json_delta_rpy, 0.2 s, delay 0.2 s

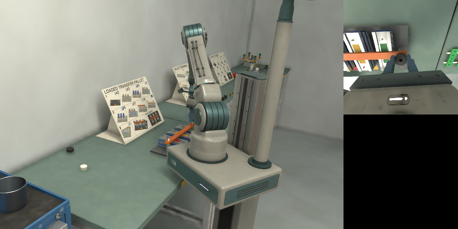R -192 -445 105, 0 1 -100, -83 -55 0, 31. Base. Camera 806 856 691, -52 -79 -33, -85 53 7

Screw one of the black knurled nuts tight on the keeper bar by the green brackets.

{"arm": {"position": {"x": 0.0, "y": -0.4, "z": -2.9}, "grip": 0.00}}
